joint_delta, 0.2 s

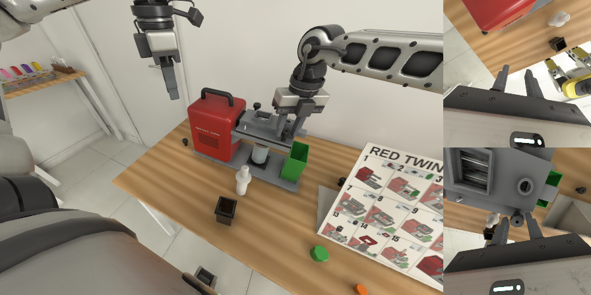R joints 103 5 -99 67 -75 88 33, 498 14 243, 0 0 -100, 47 -88 0, 35. L joints 132 63 -108 107 -67 104 4, 380 301 356, 0 0 -100, -64 -76 0, 34. Torso joints 438. Base. Head 26 45. Camera 113 36 513, 64 31 -71, 44 -90 0

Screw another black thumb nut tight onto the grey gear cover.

R489501518500482511243500 B500500500 E499500
